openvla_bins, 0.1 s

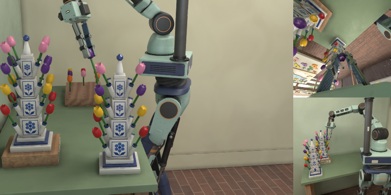R -213 -168 1440, 31 95 3, 43 -17 89, 25. Base. Camera 643, 3 -96 -29

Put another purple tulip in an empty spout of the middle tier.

133 135 114 126 127 126 0 128 128 128
